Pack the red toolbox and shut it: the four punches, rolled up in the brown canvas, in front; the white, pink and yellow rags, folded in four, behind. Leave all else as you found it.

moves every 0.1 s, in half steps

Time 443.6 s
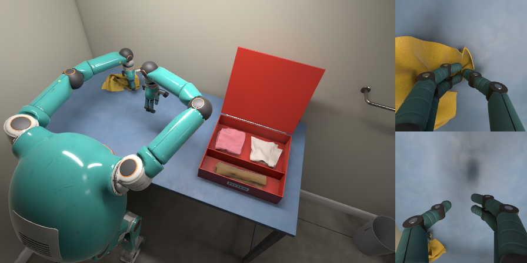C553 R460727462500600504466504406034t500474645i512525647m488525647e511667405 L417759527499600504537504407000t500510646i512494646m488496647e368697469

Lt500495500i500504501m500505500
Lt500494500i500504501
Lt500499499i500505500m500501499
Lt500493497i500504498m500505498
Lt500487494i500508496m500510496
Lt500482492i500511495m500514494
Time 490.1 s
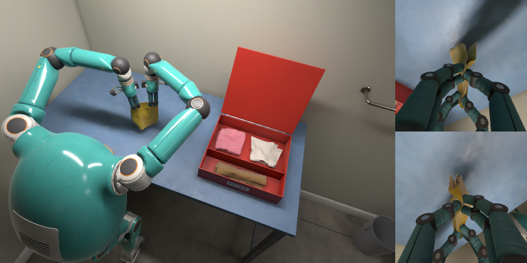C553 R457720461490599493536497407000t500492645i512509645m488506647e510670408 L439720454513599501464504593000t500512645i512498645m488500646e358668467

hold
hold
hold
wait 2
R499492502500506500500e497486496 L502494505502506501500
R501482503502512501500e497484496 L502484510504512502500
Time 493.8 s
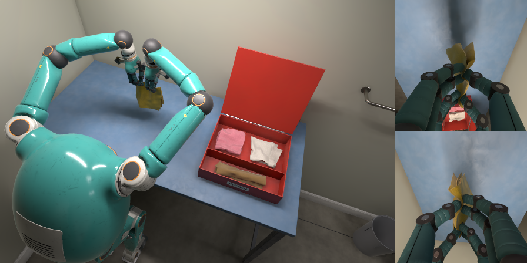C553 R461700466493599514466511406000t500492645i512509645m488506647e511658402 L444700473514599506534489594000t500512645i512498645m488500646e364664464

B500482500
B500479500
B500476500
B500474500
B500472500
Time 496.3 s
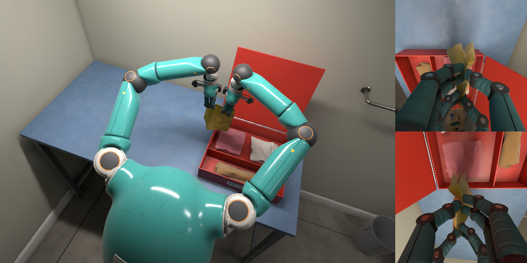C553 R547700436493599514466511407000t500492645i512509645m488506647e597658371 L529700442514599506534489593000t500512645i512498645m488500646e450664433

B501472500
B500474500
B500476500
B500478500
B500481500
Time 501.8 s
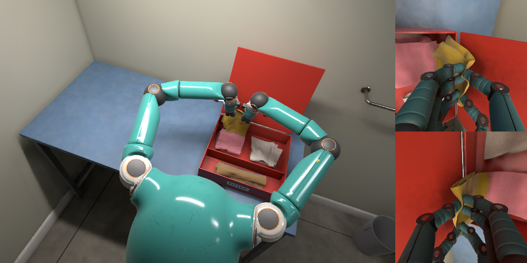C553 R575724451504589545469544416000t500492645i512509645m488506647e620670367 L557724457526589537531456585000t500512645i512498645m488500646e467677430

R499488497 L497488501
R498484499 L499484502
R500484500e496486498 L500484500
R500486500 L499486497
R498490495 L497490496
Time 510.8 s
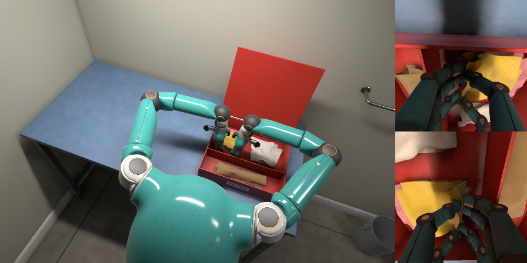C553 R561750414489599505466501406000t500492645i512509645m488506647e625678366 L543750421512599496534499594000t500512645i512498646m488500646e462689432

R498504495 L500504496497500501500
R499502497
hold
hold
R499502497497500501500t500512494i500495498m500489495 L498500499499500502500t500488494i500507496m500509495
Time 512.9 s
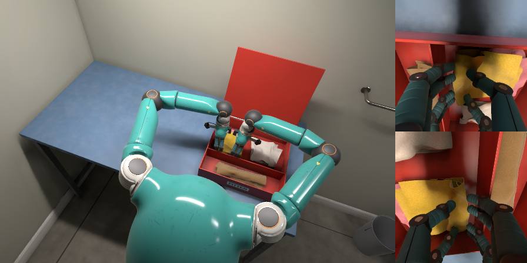C553 R561745413486599497466493406019t500482646i512519647m488518647e624677366 L543745420508599490533507594018t500518645i512482647m488483647e464687432

R501452498499500497500i500504501m500499500 L497454501
R504452502500500496500i500497500 L498452504502500501500
R507454508503500495500i500495500 L499452511505500503500
R516454513504500493500i500495499 L498454517510500503500
R518456517506500489500 L497458523512500504500
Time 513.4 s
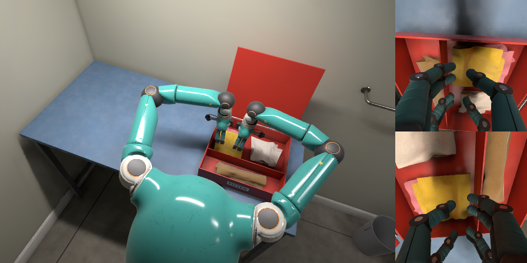C553 R563733414490600499466495406019t500482646i512518647m488517647e623671365 L542732422507600494533503594017t500518645i512483647m488483647e464680431

R520460518507500488500 L497462528513500505500
R519468519507500488500 L495468527511500506500
R517478516506500489500 L496476520509500505500
R509488509 L498488512
R504496502 L500496504504500502500
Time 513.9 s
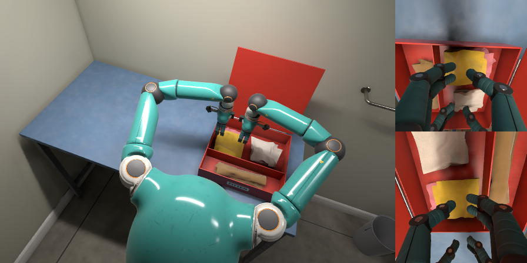C553 R567725419500600504466503406018t500482646i512517647m488517647e621666365 L541725428503600503533497594017t500518645i512483647m488483647e465675430

hold
hold
R500494491t500492500i500508500m500508500 L491494509498498492500t500509500i500492500m500492500
R500488482497500501500t500486500i500514500m500514500 L479486518495498484500t500511500i500489500m500489500
R498480474495500502500 L468480526492496477500
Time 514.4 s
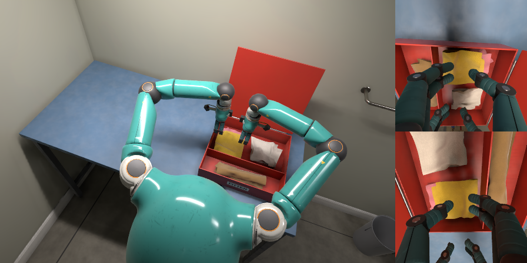C553 R568724417499600503466503406032t500475646i512523647m488524647e622666364 L539723430508600502532496595030t500524646i512477647m488478647e460675430

R497476467492500502500 L463476530489494474500i500495500
R500476466492500502500e503482486 L461476531487494473500t500502500
R500476466492500502500 L460476533487494473500
R500476466492500502500 L462476534488494471500
R498476465492500502500 L462474534488494471500
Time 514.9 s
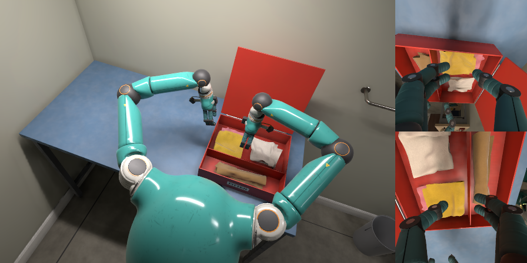C553 R567717407497600496466495406046t500468646i512531647m488531647e624662359 L530717439533594493526498597039t500529646i512472647m488472647e439680429

R498476465492500502500 L464476533486494472500
R500474466492500502500 L469476533486494472500
R500476466492500502500 L477476535488492471500
R500476466493500501500 L485478537488492471500e462514486
R501476464493500501500 L494478540488494471500e477514492
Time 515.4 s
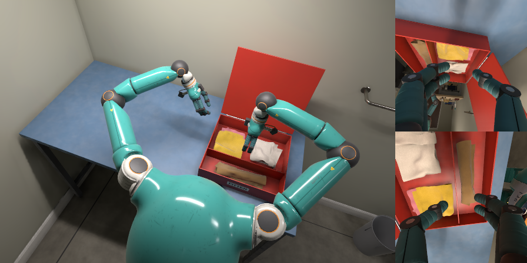C553 R567710398495599490466488407046t500468646i512531647m488531647e626659355 L523710448558580485520504598039t500529646i512472647m488472647e424684425

R501476464492500502500 L501478541488494471500
R500476466492500502500 L505480541487494473500
R500476466493500501500 L505480541487494473500
R500476466493500501500 L504480543488494471500
R500476466495500502500 L504478543488492471500
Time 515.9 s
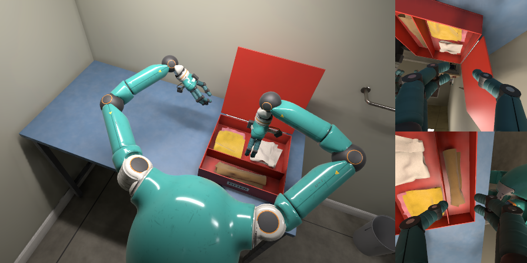C553 R567704388493598483466482408046t500468646i512531647m488531647e627657351 L524704459578560481516510598039t500529646i512472647m488472647e423690425

R498476465495500502500 L505478541488492471500
R499476463495500502500 L505480541488494471500
R501476464495500502500 L505480541488494471500
R500476466493500501500 L507480542488492471500
R500476466492500502500e502488483 L510480541488492471500
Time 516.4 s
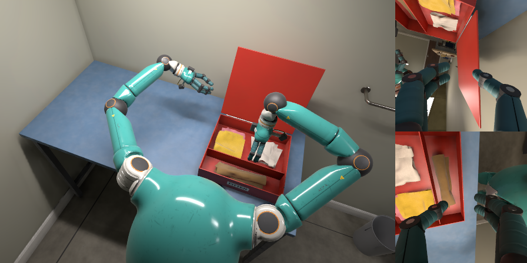C553 R567697378492597479467477409046t500468646i512531647m488531647e629655346 L526697471592535481513517598039t500529646i512472647m488472647e426698427

R500476466494500503500e501486480 L514480542488494471500
R501476464495500502500 L524480544488494471500
R500476466495500502500 L535482546487492473500
R501478469495500502500 L540482544489492474500
R499480472495500502500 L541484538492494477500
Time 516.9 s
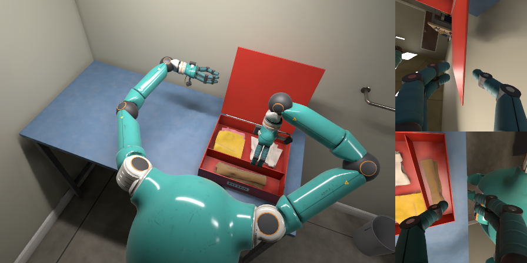C553 R567690369490596474467472410046t500468646i512531647m488531647e630652341 L533692483599508485513524596039t500529646i512472647m488472647e437705430

R499484477495500502500 L536488530492496480500
R500490482 L526490523494496486500
R500494491 L516496513
L504498505499498497500
L500500500
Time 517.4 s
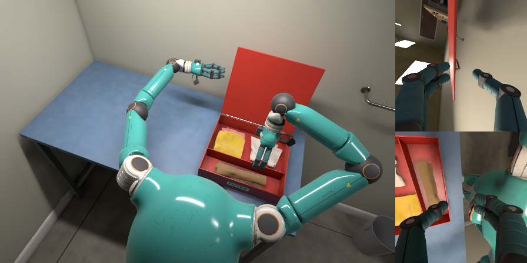C553 R566688365489595472467470410046t500468646i512531647m488531647e630651339 L539689488599497487513527595039t500529646i512472647m488472647e446707431

hold
hold
L507500495
L516498491
L525498486
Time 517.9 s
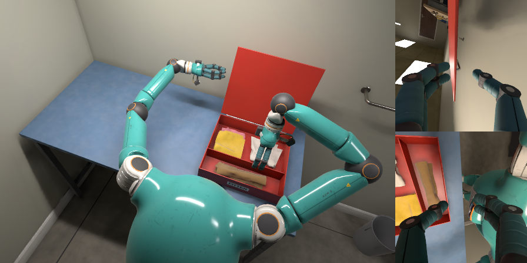C553 R566688365489595471467470410046t500468646i512531647m488531647e630651339 L541689487599497488513527595039t500529646i512472647m488472647e446707431

L529498484
L531498485
L531498485
L533498486
L532500487
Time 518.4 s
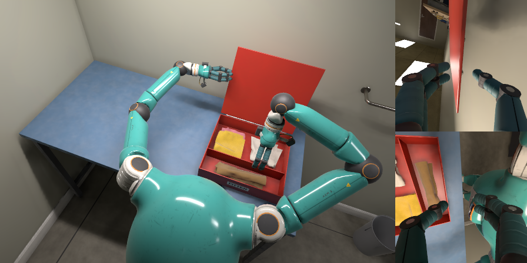C553 R566688365489595471468470410046t500468646i512531647m488531647e630651339 L549689483599497488513527595039t500529646i512472647m488472647e448708431

L525500491
L517500493
L508500498
hold
hold
Lt500495500i500505500m500505500
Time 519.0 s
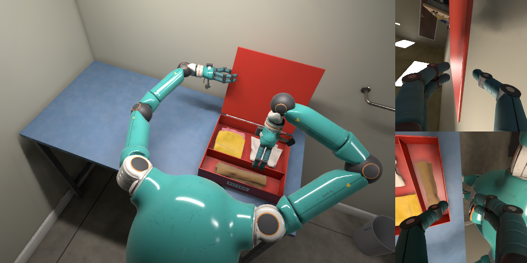C553 R566688365489595471468470410046t500468646i512531647m488531647e630651339 L553689481599497488513527595039t500529646i512472647m488472647e450708431

hold
Lt500495500i500505500m500505500
Lt500495500i500505500m500505500
Lt500495500i500505500m500505500
Lt500495500i500505500m500505500
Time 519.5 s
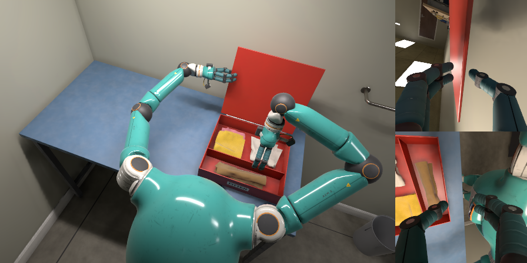C553 R566688365489595471468470410046t500468646i512531647m488531647e630651339 L553689481599497488513527595024t500521646i512480647m488480647e450708432

Lt500495500i500505500m500505500
Lt500495500i500505500m500505500
Lt500495500i500505500m500505500
Lt500495500i500505500m500505500
Lt500495500i500505500m500505500
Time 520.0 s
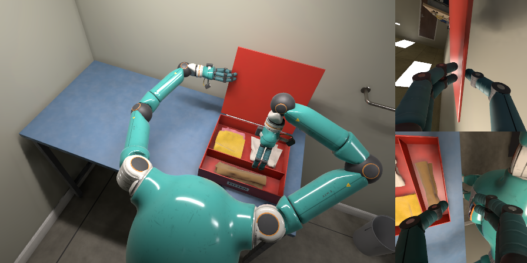C553 R566688365489595471467470410046t500468646i512531647m488531647e630651339 L553689481599497488513527595009t500514646i512487647m488487647e450708431

Lt500495500i500506500m500505500
Lt500495500i500506500m500505500
Lt500498499i500502499m500502499
Lt500493496i500505497m500505497
Lt500489494i500509495m500509495
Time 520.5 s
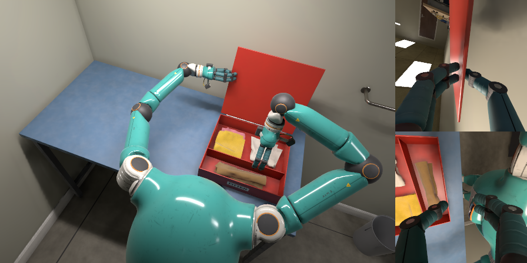C553 R566688365489595471467470410046t500468646i512531647m488531647e630651339 L553689481599497488513527595003t500510645i512490647m488490647e450708431

Lt500487494i500510496m500510496
R500500500 Li500510496
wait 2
L497498494504500500500
L492496485508502498500
L490494476512504495500
L487494473514504494500
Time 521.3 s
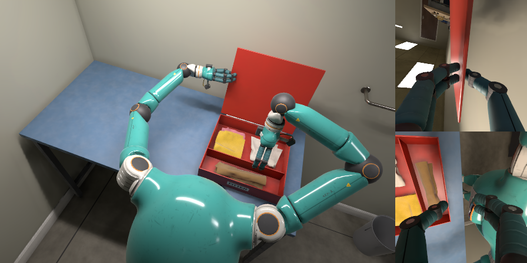C553 R567688365489595471468469410046t500468646i512531647m488531647e631652339 L552688478599496486515521597001t500510645i512491646m488491646e448709431

L486494470515506492500
L486496467518508492500
L485498465520508492500
L484498462520508492500
L483500459523508492500
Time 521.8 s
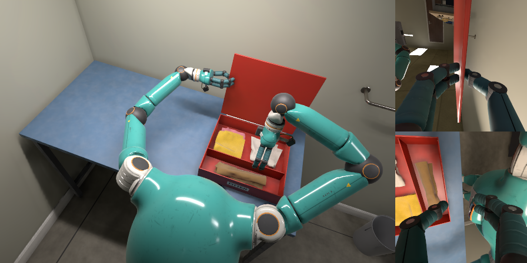C553 R566688365489595472468470410046t500468646i512531647m488531647e631651339 L549687469597492479522504598001t500509645i512491646m488491646e443714430

L483502459524508493500
L483506459524508493500
L481508458523510492500
L481510458524510493500
L483512459524510493500
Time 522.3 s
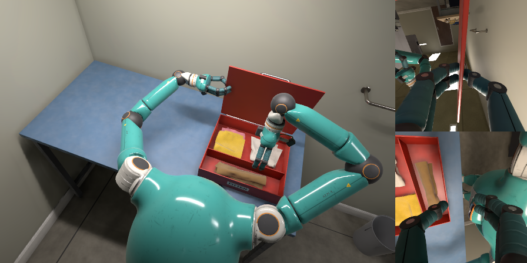C553 R566688365489595472468470410046t500468646i512531647m488531647e631652339 L545688457595491469529480594001t500509645i512490647m488490647e438719427

L484514462523508494500
L483516464523508494500
L485518465523508494500
L486518467522508496500
L486518472522506496500
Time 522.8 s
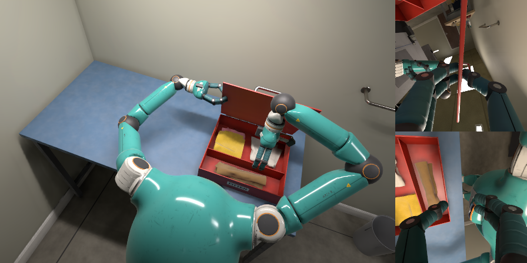C553 R566688365489595472468470410046t500468646i512531647m488531647e630652339 L541691446591494460534459584001t500508645i512490647m488490647e435723425

L488518476520506497500
L489518478517506498500t500490495i500511495m500511495
L489518483515504497500
L491516486514504499500
L493514492512502499500
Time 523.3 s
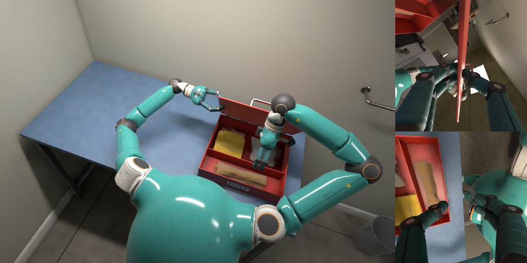C553 R566688365489595472468470410046t500468646i512531647m488531647e630652339 L538695438589499454537444574001t500508645i512490647m488490647e432725423

L496508498
hold
L498502508500500500500
hold
hold
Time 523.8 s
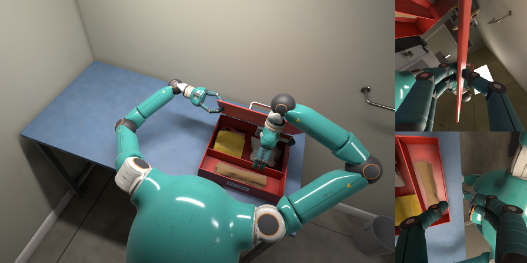C553 R567688365489595472468470410046t500468646i512531647m488531647e630651339 L538696437588500453538442572001t500508645i512490647m488490647e431726423

L496506503501500498500
L496510495504500497500
L493516492507502499500
L492518489512502499500
L491520486517502498500
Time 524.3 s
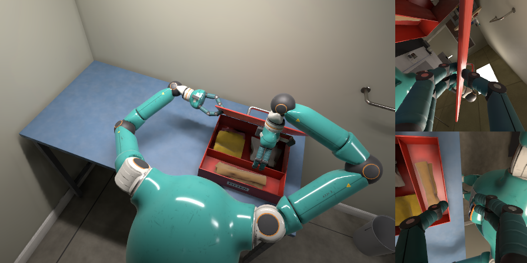C553 R566688365489595472468470410046t500468646i512531647m488531647e630651339 L537699434588501452538437568001t500508644i512490647m488490647e430727422

L491524484519504499500
L491526484519504499500t500492496m500512494
L491528484522504498500
L491530484522504498500
L492530485522504498500
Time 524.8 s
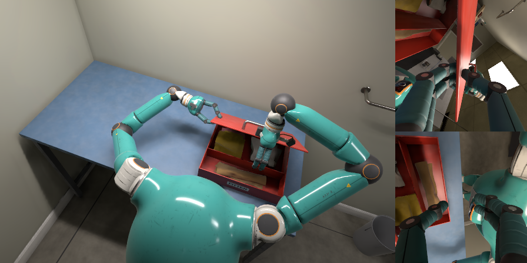C553 R566688365489595472468470410046t500468646i512531647m488531647e630652339 L535706427585509449539425553001t500508644i512490647m488489647e427730420

L491532486522504498500
L493532487521502500500
L494530490521502500500
L495528493521502500500
L497526494519502499500
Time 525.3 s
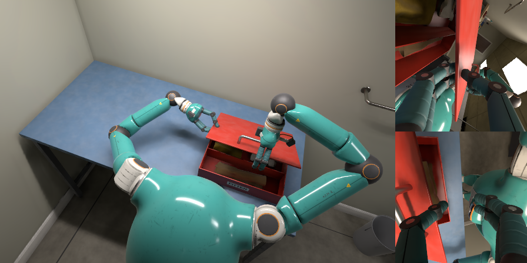C553 R566688365489595472467470410046t500468646i512531647m488531647e630652339 L533714421583518448540415535001t500507644i512490647m488489647e424732417

L496524495516502500500
L496520498512500499500
L499516502510500498500t500493497i500513494m500514493
L500508504507500499500
hold
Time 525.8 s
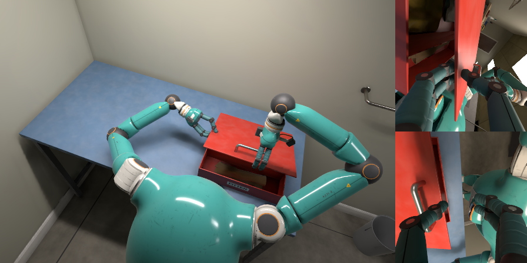C553 R566688365489595472467470410046t500468646i512531647m488531647e630651339 L532719419583523449540412525001t500507644i512490647m488489647e422733416

hold
hold
R500500513
R501500528
R502500539498500499500
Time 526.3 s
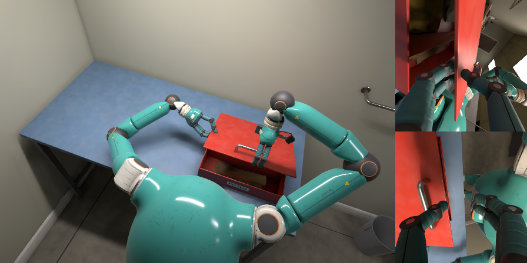C553 R567687369489595471467470411046t500468646i512531647m488531647e630652341 L532720419582524449540412524001t500507644i512490647m488489647e422733416

R501500546
R501500548 Lt500494498
R501500548
R500500550
R501504548
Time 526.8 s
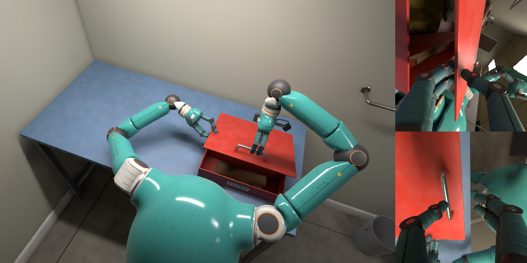C553 R567687382490595471467469411046t500468646i512531647m488531647e626652349 L532720419582524449540412524001t500507644i512490647m488489647e422733416

R501514546500498500500
R500522538e487502520
R498522529500500500500e493504512
R500516518
R500510509
